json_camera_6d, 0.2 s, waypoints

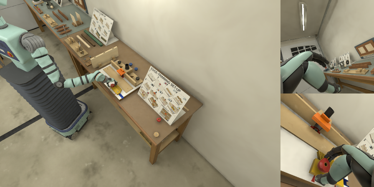R -259 -76 1463, 1 61 80, 92 -32 24, 46, tips 12 10 104, 20 69 105, 5 69 106. L -1362 -649 1668, 23 -23 94, 27 95 17, 60, tips 12 -3 104, 18 -76 105, 4 -76 105. Base. Camera 1182, 0 -61 -80
{"right": {"position": [-0.259, -0.076, 1.463], "rotation": [-0.399, -0.728, 0.557, 0.917, -0.321, 0.237], "gripper": 0.046, "thumb": [0.012, 0.010, 0.104], "index": [0.020, 0.069, 0.105], "middle": [0.005, 0.069, 0.106]}, "left": {"position": [-1.362, -0.649, 1.668], "rotation": [0.934, -0.214, -0.286, 0.269, 0.948, 0.168], "gripper": 0.060, "thumb": [0.012, -0.003, 0.104], "index": [0.018, -0.076, 0.105], "middle": [0.004, -0.076, 0.105]}, "base": [0.000, 0.000, 0.000]}

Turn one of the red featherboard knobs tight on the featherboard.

{"right": {"position": [-0.259, -0.076, 1.463], "rotation": [-0.398, -0.730, 0.555, 0.917, -0.321, 0.236], "gripper": 0.036, "thumb": [0.012, 0.015, 0.104], "index": [0.020, 0.064, 0.105], "middle": [0.006, 0.064, 0.106]}, "left": {"position": [-1.362, -0.649, 1.668], "rotation": [0.934, -0.215, -0.285, 0.269, 0.948, 0.168], "gripper": 0.061, "thumb": [0.013, -0.003, 0.104], "index": [0.018, -0.076, 0.105], "middle": [0.003, -0.077, 0.105]}, "base": [0.000, 0.000, 0.000]}
